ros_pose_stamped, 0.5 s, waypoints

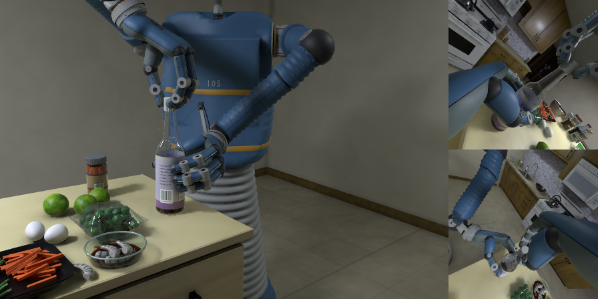R 765 -35 311, 0 -1 -100, 15 99 -1, 22, tips 26 51 198, 37 98 199, 8 99 199, -22 95 194. L 773 -36 125, 69 -70 -19, -71 -70 0, 68, tips 29 -25 198, 37 -118 199, 7 -120 200, -22 -119 193. Camera 1937 238 489, -96 -11 -25, -11 99 0
right_pose: {position: {x: 0.7647, y: -0.0346, z: 0.3114}, orientation: {x: -0.075, y: -0.997, z: 0.005, w: 0.002}}
right_gripper: {position: 0.0219}
right_thumb: {thumb_x: 0.0263, thumb_y: 0.0510, thumb_z: 0.1977}
right_index: {index_x: 0.0368, index_y: 0.0983, index_z: 0.1992}
right_middle: {middle_x: 0.0075, middle_y: 0.0993, middle_z: 0.1990}
right_ring: {ring_x: -0.0217, ring_y: 0.0948, ring_z: 0.1937}
left_pose: {position: {x: 0.7732, y: -0.0356, z: 0.1249}, orientation: {x: 0.710, y: -0.297, z: 0.590, w: 0.243}}
left_gripper: {position: 0.0679}
left_thumb: {thumb_x: 0.0286, thumb_y: -0.0252, thumb_z: 0.1981}
left_index: {index_x: 0.0373, index_y: -0.1178, index_z: 0.1993}
left_middle: {middle_x: 0.0073, middle_y: -0.1202, middle_z: 0.1996}
left_ring: {ring_x: -0.0218, ring_y: -0.1187, ring_z: 0.1935}

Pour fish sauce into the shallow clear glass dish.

right_pose: {position: {x: 0.7635, y: -0.0284, z: 0.3096}, orientation: {x: -0.480, y: -0.877, z: 0.002, w: 0.002}}
right_gripper: {position: 0.0067}
right_thumb: {thumb_x: 0.0295, thumb_y: 0.0790, thumb_z: 0.1886}
right_index: {index_x: 0.0358, index_y: 0.0812, index_z: 0.1932}
right_middle: {middle_x: 0.0086, middle_y: 0.0897, middle_z: 0.1949}
left_pose: {position: {x: 0.7720, y: -0.0344, z: 0.1258}, orientation: {x: 0.712, y: -0.294, z: 0.589, w: 0.244}}
left_gripper: {position: 0.0533}
left_thumb: {thumb_x: 0.0299, thumb_y: -0.0602, thumb_z: 0.1919}
left_index: {index_x: 0.0367, index_y: -0.0984, index_z: 0.1954}
left_middle: {middle_x: 0.0078, middle_y: -0.1089, middle_z: 0.1968}
left_ring: {ring_x: -0.0214, ring_y: -0.1155, ring_z: 0.1931}
